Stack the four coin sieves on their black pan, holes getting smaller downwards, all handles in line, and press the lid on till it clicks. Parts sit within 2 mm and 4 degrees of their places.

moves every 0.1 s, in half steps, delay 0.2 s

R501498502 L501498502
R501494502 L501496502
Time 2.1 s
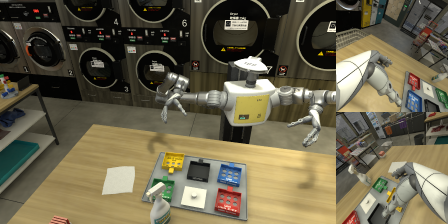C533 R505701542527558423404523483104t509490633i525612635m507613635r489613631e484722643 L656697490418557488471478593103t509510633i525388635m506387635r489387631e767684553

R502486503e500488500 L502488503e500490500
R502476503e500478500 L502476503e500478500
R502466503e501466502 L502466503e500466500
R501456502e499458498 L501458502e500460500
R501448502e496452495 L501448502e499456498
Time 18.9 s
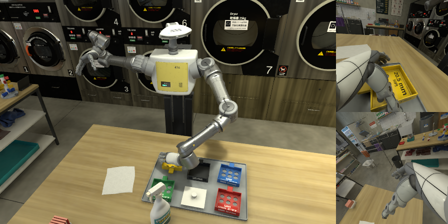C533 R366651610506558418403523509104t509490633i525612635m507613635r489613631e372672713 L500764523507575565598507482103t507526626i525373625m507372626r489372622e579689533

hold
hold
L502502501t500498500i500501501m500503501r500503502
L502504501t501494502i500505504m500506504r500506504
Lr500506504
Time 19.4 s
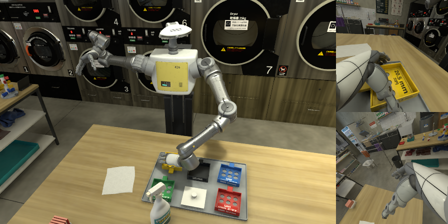C533 R366651610506558418403523509104t509490633i525612635m507613635r489613631e372672713 L500765522507576565598507482103t507526626i525373625m507372626r489372622e578690533

L502500501t501495502i500506504m500505503r500506504
L502500501i500507504m500505503r500505503
Lt500497501i500506503m500505503r500506503
Lt500497502i500506504m500505503r500506503
Lt500501500i500505503m500505503r500499500
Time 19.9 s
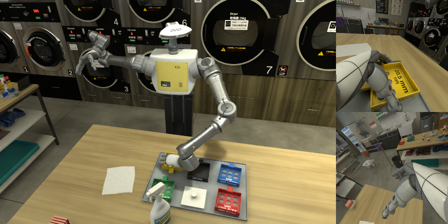C533 R366651610506558418403523509104t509490633i525612635m507613635r489613631e372672713 L500766522507576565598507481103t508518628i525380631m507380631r489380628e578690533

L503500503t500502499i500502501m500505502r500499499
Lt500494502i500503501m500501500r500502500
Lt500486504i499506501m500501499
Lt500480505i499510503m500504500
Lt500482504i499512504m500507501
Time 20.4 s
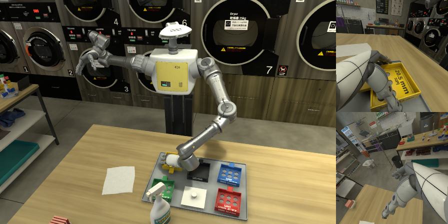C533 R366651610506558418403523509104t509490633i525612635m507613635r489613631e372672713 L500766522507576565598507482103t508519628i525385634m507385634r489382629e578690533

Lt499484503i499514504m500508501r500503501
Lt499485503m500509501r500504501
Lt499485503
Lt499485502
Lt499485502
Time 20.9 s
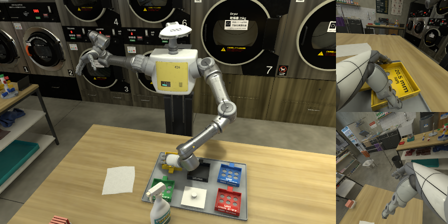C533 R366651610506558418403523509104t509490633i525612635m507613635r489613631e372672713 L500766522507576565598507481103t508514630i526384633m506382633r489382628e578690533

Lt499485502
Lt498486502i497513503e504522508
Lt498487502m501510501e513546519
Lt498487502i496511503e511556523
Lt498487502i496508502r501505502e506558525
Lt498487502e501558528
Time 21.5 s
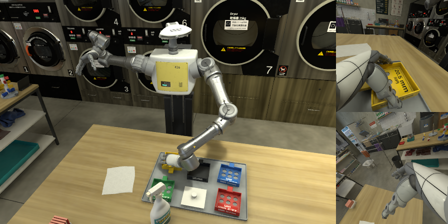C533 R366651610506558418403523509104t509490633i525612635m507613635r489613631e372672713 L500766522506576565598508481103t508513631i527388634m506382633r488381628e579695535

Lt498487502e496560530
L499490502t498487502r501506502e497548527
L499470502501498498500t498487502i495508502e504522512
L486454497500488500500t498487502
L470450494497476501500t497487502i498501501m502512502r501507502
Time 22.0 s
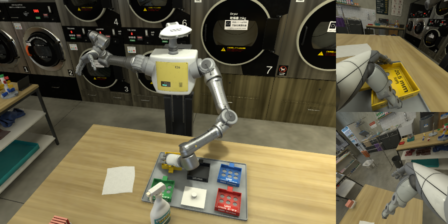C533 R366651610506558418403523509104t509490633i525612635m507613635r489613631e372672713 L500765522506576565598507482103t509513631i525391635m505381633r489381628e580709542

L455456491497464501500t497488502i500501500
L444468483500452500500t497488502m501513502r500507502
L444478477499448502500t497489502i501505501m501512502r500506502
L448482472497446501500t500483503i501503501m499508502r500503501
L455486466497446501500t500483503i501501500
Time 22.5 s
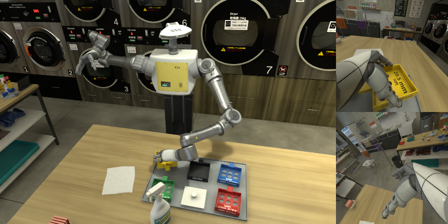C533 R366651610506558418403523509104t509490633i525612635m507613635r489613631e372672713 L488755519487576564599507511103t509511631i523397637m508387634r489381628e586709543

L460488461497446503500t499484503r501505501
L470488458497444503500t499486503i501499500m500508501e520502509
L479488457497444501500t499486502r501507502e520504511
L488490456497446501500t499486502i500497499
L492490455497446501500t499486502
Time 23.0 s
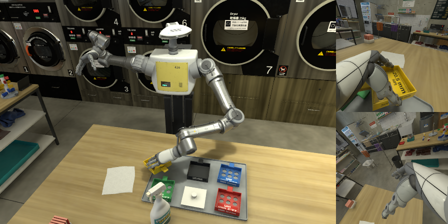C533 R366651610506558418403523509104t509490633i525612635m507613635r489613631e372672713 L476751508459577548582508557099t509509632i524402638m507386635r488379628e591710546

L500490456496446501500t498486502m500509501
L508492456496446501500t498486502
L519492458496446501500t498486502
L525492458497446501500t498486502
L532494460498444499500t498486502
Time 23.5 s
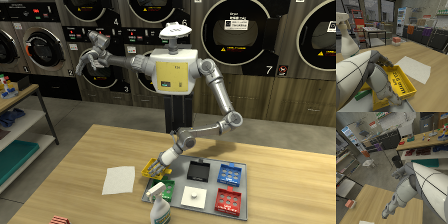C533 R366651610506558418403523509104t509490633i525612635m507613635r489613631e372672713 L475749495441578522546509589100t509509632i524400638m507386635r488379628e591720553

L541496465496444499500t498486502
L550494472496446499500t497486502
L558494478499446497500t497486501r501508502
L563496483499444497500t497486501
L567496489499444497500t497487501
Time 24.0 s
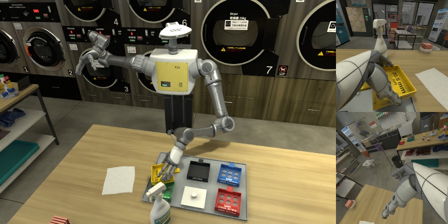C533 R366651610506558418403523509104t509490633i525612635m507613635r489613631e372672713 L485747484438578490498511599100t509509633i524400638m507385635r488379628e583736566

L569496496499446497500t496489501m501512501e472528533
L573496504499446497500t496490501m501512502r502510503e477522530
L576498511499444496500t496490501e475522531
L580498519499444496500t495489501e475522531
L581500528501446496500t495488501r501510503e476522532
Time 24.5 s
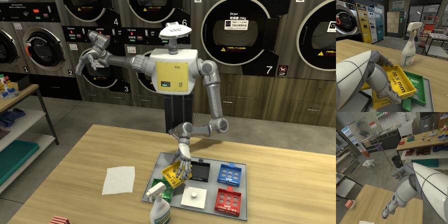C533 R366651610506558418403523509104t509490633i525612635m507613635r489613631e372672713 L503745481451578462451512586099t509508633i524400638m507384635r488378627e576745576

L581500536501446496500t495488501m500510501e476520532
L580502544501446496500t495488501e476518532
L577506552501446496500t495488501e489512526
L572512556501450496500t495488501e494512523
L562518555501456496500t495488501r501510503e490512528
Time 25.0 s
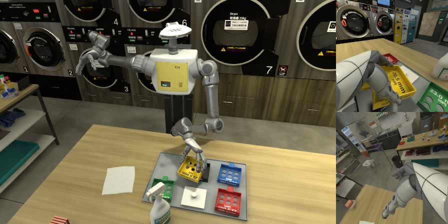C533 R366651610506558418403523509104t509490633i525612635m507613635r489613631e372672713 L525745489477579444416513553099t509508633i524400638m507385635r489378627e571750585

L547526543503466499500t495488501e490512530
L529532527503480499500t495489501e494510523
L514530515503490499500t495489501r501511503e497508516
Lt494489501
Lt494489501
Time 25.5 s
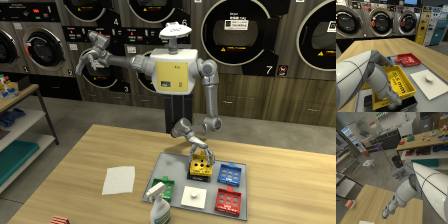C533 R366651610506558418403523509104t509490633i525612635m507613635r489613631e372672713 L538752499495580440405514526099t509508633i524400638m507385635r489378627e570753593

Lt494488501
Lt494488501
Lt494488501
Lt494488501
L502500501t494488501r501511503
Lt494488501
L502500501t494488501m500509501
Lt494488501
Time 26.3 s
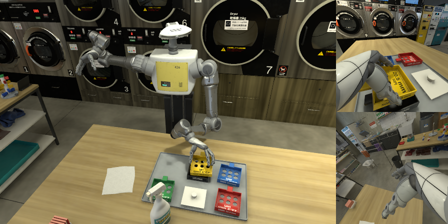C533 R366651610506558418403523509104t509490633i525612635m507613635r489613631e372672713 L538753500496580440404514525100t509509633i524400638m508385635r488379628e570754593

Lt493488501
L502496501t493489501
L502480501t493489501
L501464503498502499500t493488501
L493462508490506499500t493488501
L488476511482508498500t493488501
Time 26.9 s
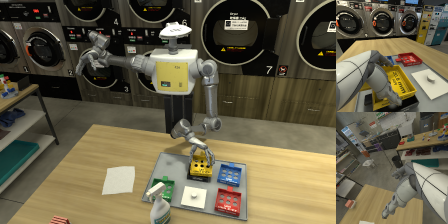C533 R366651610506558418403523509104t509490633i525612635m507613635r489613631e372672713 L538751499496580440404514526100t509509633i524400638m507385635r488379628e569754593

L491504508484506499500t493488501
L496524505492504499500t493488501e520504515
L499520502t493488501e514500509
Lt493488501e505500504
Lt493488501
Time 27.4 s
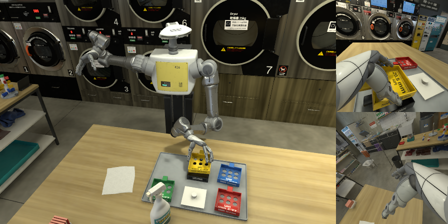C533 R366651611506558418403523509104t509490633i525612635m507613635r489613631e372672713 L536749501494573432406518528100t509509633i524400638m507385635r488379628e572754595

Lt493488501
Lt493488501
Lt493488501
L503504503497502501500t493488501
L503512503493502502500t493488501
L501514503t493488501
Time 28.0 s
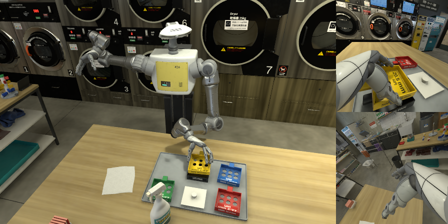C533 R366651610506558418403523509104t509490633i525612635m507613635r489613631e372672713 L535750501493573432406518529100t509509633i524400638m507385635r488379628e573754595

L498512499497500501500t493488501
L495506496t493488501
L493504496t493488501
L492504497499500502500t493488501
L494502498t493488501
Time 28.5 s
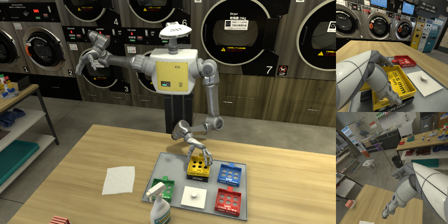C533 R366651610506558418403523509104t509490633i525612635m507613635r489613631e372672713 L534753500492571430406518529100t509509633i524400638m507385635r488379628e574754598

L498504499496500505500t493488501
L502506501495500509500t493488501
L503508503494500511500t493488501
L503510503494502511500t493488501
L504508501496502507500t493489501
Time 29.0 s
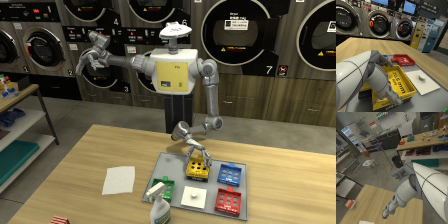C533 R366651610506558418403523509104t509490633i525612635m507613635r489613631e372672713 L533754500489569428405515528100t509509633i524400638m507385635r488379628e573755598

L504504501t493488501
Lt493488501
Lt493488501
Lt493490501m500508501r502510503
Lt497495500m500504500r501505502
L504502499t500500501m500499500r499500500
L507500498t500501500i500499500r500500499
Lm500498499r500499499
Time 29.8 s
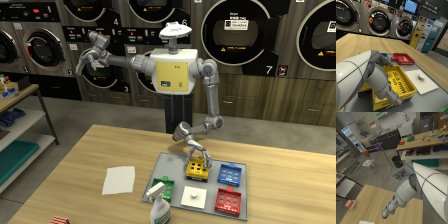C533 R366651610506558418403523509104t509490633i525612635m507613635r489613631e372672713 L534756500486567427405512529100t509509633i524400638m508385635r488379628e574755601

L504496499t500499500i500498500r500499499
L504492501i500498500m500498499r500498499
L504478501t500502499i500494498m500495497r500495497e500498487
L504462499t499506496i500487495m499492495r501493495e496496480
L512456483502500501500t499509494i501484493m499491493r501493494e496492469
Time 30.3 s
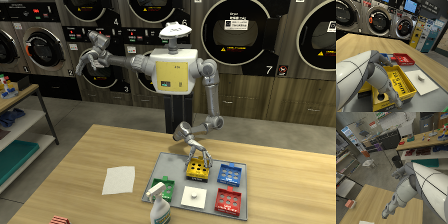C533 R366651610506558418403523509104t509490633i525612635m507613635r489613631e372672713 L534755499486567427405512529103t508513632i524397638m508383634r488377626e575755601

L524458462506500500500t499509495i501481491m499490492r501494493e498486457
L540468440510500501500t499508498i501484491r500493494e504478444
L552486423515500501500t499505499m500497498r500496497e510474440
L557498412516500501500i500495496m500501501r500499500e513470437
L558502410516500501500t500501499m500502502r500502501e514466435
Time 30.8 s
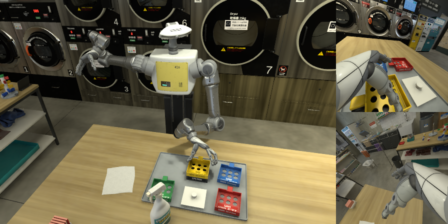C533 R366651610506558418403523509104t509490633i525612635m507613635r489613631e372672713 L539746492486570430405510529103t507524626i525378630m507370624r489367617e575752591

L558504410515500499500t500499500m500502502r500503502e514464435
L558508410515500499500r500503502e511460436
L558510410516500501500r500503502e509458436
L558512410516500501500r500502502e507454437
L556516417515500501500r500503502e503454442
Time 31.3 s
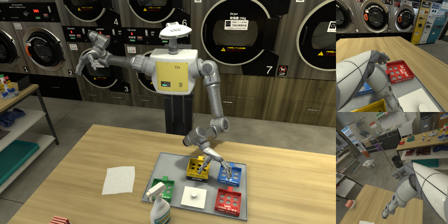C533 R366651610506558418403523509104t509490633i525612635m507613635r489613631e372672713 L553747468485580441405505531103t507526626i525373626m507372626r489368618e578743574

L548518428511500499500r500503502e500456449
L538524445509500499500
L527530465506500500500
L515526482
hold
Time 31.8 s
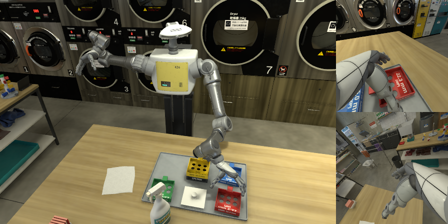C533 R366651610506558418403523509104t509490633i525612635m507613635r489613631e372672713 L566753448484586452405500532103t507525626i525373626m507372626r489372621e579732560

hold
L503502503
L504514501
L504528499498498499500
L504538501
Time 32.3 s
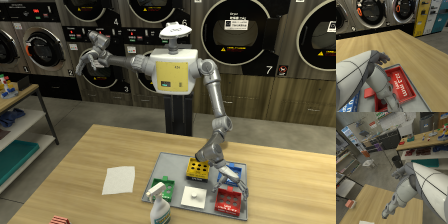C533 R366651610506558418403523509104t509490633i525612635m507613635r489613631e372672713 L567756445484587453405500532103t507525626i525373626m507372626r489372621e579731559

L504540501
L501536503
L501526503500500500500
L501512503
L502502501
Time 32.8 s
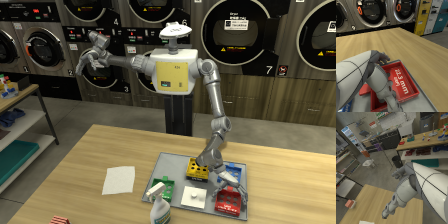C533 R366651610506558418403523509104t509490633i525612635m507613635r489613631e372672713 L568766445485587452405500531103t507525626i525373626m507372626r489372621e577733561

hold
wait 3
L502500501t501496501i500504503m500504503r500502502
L502502501t501495502i500506504m500506504r500503503
L501504503t501495502i500506504m500506504r500504503
Lt501496502i500506504m500506504r500505503
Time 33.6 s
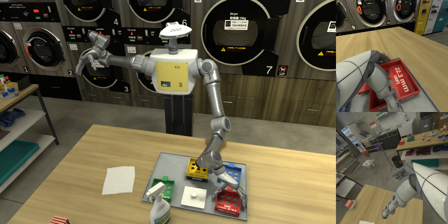C533 R366651610506558418403523509104t509490633i525612635m507613635r489613631e372672713 L568768445485587453405501531103t507523626i525375627m507374628r489373622e577733561

Li500505503m500505503r500505503
Li500506503m500506503r500504503
Lt500504498i500502500m500506503r500504503
L502500501m500505503r500504503
Lt500499500i500503501m500500499r500506503
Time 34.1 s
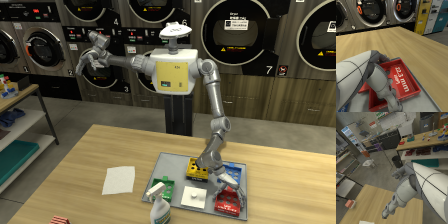C533 R366651610506558418403523509104t509490633i525612635m507613635r489613631e372672713 L568768445485587453405501531103t508520628i525382632m507383633r489380627e577733561

Lt500489504i500507503m500500499r500507502
Lt499484505i500510503m500503499
Lt499485504i499510503m500505500r500504501
Lt498487503i499511503r500502501
Lt498489503i499512504m500506501r500503501
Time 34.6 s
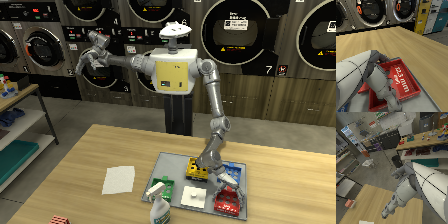C533 R366651610506558418403523509104t509490633i525612635m507613635r489613631e372672713 L568768445485587453405501531103t508517629i525384632m507385633r489384629e577733561

Lt498490502r500505502
Lt498490502
L504498501t497490502i499514504m500507501
L504482501t497491502r500506502
L501460503t497491502r500507502e509492492
L497436508t497491502i500514504e512490489
L492422516t497491502r500506502
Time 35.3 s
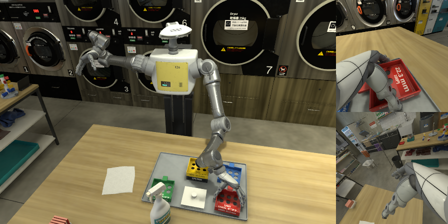C533 R366651610506558418403523509104t509490633i525612635m507613635r489613631e372672713 L568766445485587453405500531103t508517630i525383632m506384633r489382629e577733561

L481420538501498498500t496491502r500505501
L466426562501498496500t496491502
L456438580504498495500t496490501
L451448589503496497500t496490501r500503501e485520520
L448460592503496497500t496491501
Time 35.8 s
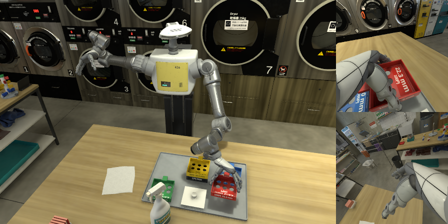C533 R366651610506558418403523509104t509490633i525612635m507613635r489613631e372672713 L562747455487587452405502530103t508517629i525383633m506384633r489383629e578734562

L447466594504496495500t495492501r500504501
L444470595504498495500t495493501e452526528
L444474597504498495500t495492501e438530534
L444484597506496496500t495492501e413538551
L448500592506496496500t495492501r500503501e397540566
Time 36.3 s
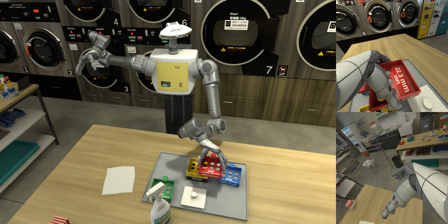C533 R366651610506558419403523509104t509490633i525612635m507613635r489613631e372672713 L548737479492588454404506527103t508517629i525383633m506385633r489383629e572740569

L460526573t495492501e426534570
L475550549503498499500t495492501e469528559
L489556526t494492501
L497548509t494492501m501506501
L501526504t494492501
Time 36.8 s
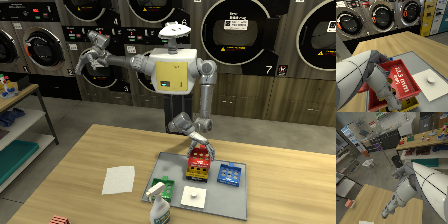C533 R366651611506558418403523509104t509490633i525612635m507613635r489613631e372672713 L537743498496590456403507525103t508517629i525384633m506385633r489384629e554750584

L501506503500500500500t494493501r499504501
L501498503t494493501
Lt494492501
L504500501t494492501i499512503r500503501
L503508503500498500500t494492501
L501516503497496501500t494492501
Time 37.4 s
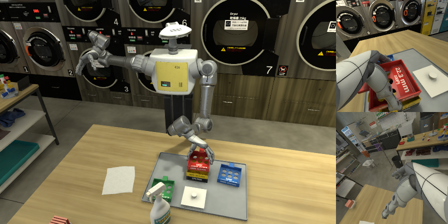C533 R366651610506558418403523509104t509490633i525612635m507613635r489613631e372672713 L537748498496590456403508525103t508517629i525384633m507385634r489384629e554751588

L497516501t494492501
L496510499t494492501
L495506496t494492501
L493504496t494492501
L492502497t494492501
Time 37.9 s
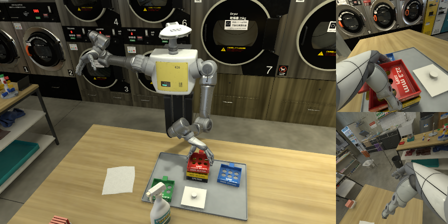C533 R366651610506558418403523509104t509490633i525612635m507613635r489613631e372672713 L537751498496589455403507523103t508517629i525384633m507385634r489384629e554752590

L494502498499500502500t494492501m500506501
L498504499496500507500t494492501
L502508501494500511500t494492501r500504502
L502510501494500511500t494492501
L502510501495500509500t494492501
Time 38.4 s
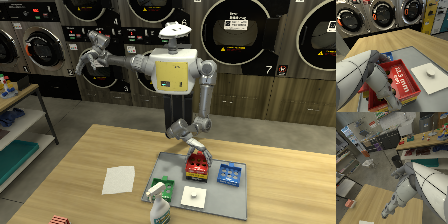C533 R366651610506558418403523509104t509490633i525612635m507613635r489613631e372672713 L535752497495589454403506523103t508517629i525384633m507385634r489384629e553752590

L502506501496500505500t494492501r500506502
Lt494492501
Lt494492501
Lt494492501
L500502500t496494501i500508502m500505501r500505502
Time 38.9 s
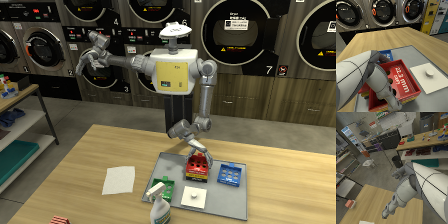C533 R366651610506558418403523509104t509490633i525612635m507613635r489613631e372672713 L535754497489586451403501522103t508517629i525385633m507385634r489384629e553753593

Lt499498500i500503501m500501500r500501501
Lt500501500i500499500m500499500r500499500
L498502499t500501500
L497500501t500501499i500500499m500499499r500500499
L499496502i500500499r500500499e506500496
L500488500t500503499i500498498m500497498r500498498
L502470501t499507498i500492494m500491493r500495496
L500452500t499507498i500491494m500490493r500491494
L487438494497500501500t500503499i500494496
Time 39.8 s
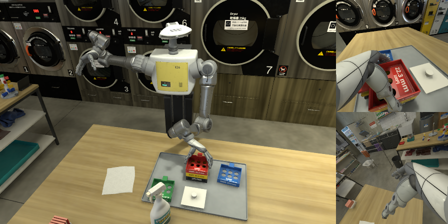C533 R366651610506558418403523509104t509490633i525612635m507613635r489613631e372672713 L534753497489586451403501523103t508520627i525381631m507382632r489381628e554753592

L472432484494500500500m500497499
L445450469489500501500e464474456
L420476456485500499500e465470454
L405496449483498501500e471468454
L404506448483498501500e477466450
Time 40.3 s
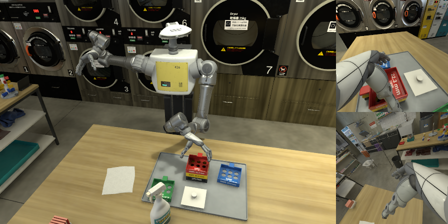C533 R366651610506558418403523509104t509490633i525612635m507613635r489613631e372672713 L528739493489584447403501523103t507525626i525373625m507372626r489372622e547748584

L406514447483500501500e474464451
L408516448482500502500e470460452
L407522449484500503500e466454452
L411528451485500501500e464450450
L424538457487500502500e469452456
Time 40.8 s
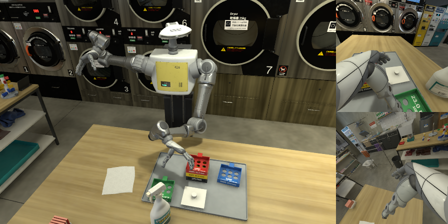C533 R366651610506558418403523509104t509490633i525612635m507613635r489613631e372672713 L502741478491575435402505520103t507525626i525373625m507372626r489372622e539739571

L441548467489500502500e474458466
L466550482e484472480
L487546494497502501500e495486490
L498530499e502496494
Le501498498
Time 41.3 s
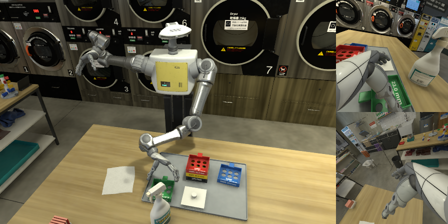C533 R366651610506558419403523509104t509490633i525612635m507613635r489613631e372672713 L484751467492568427402508518103t507525626i525373625m507372626r489372622e531727561

hold
hold
L501512503
L502526501
L503536503e497502501
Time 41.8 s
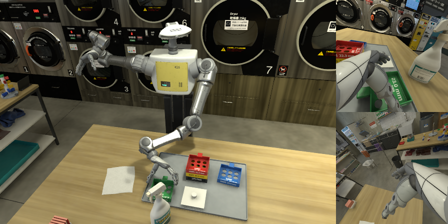C533 R366651610506558418403523509104t509490633i525612635m507613635r489613631e372672713 L483755467491567427402507519103t507525626i525373625m507372626r489372622e532727560

L501536503
L504530501
L501520503e498496499
L501510503e501494496
L502502501
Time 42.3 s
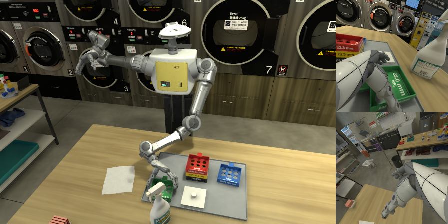C533 R366651610506558418403523509104t509490633i525612635m507613635r489613631e372672713 L483764467491567427402507519103t507525626i525373625m507372626r489372622e531728561

hold
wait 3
L504500501t501496501i500502502m500504503r500503503
L504502501t501495502i500503503m500505504r500505504
L502502501t501495502i500504503m500505504r500505504
L501502503t501496502i500505504m500506504r499506504
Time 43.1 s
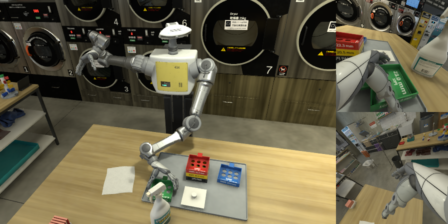C533 R366651610506558418403523509104t509490633i525612635m507613635r489613631e372672713 L483765467491567427402507519103t507524626i525373626m507373627r489372622e531727560

Li500505503m500506503r499506504
Li500506503m500506503r500506503
Lt500504498i500506504m500506503r500501500
Lm500505503
Li500506503m500501500
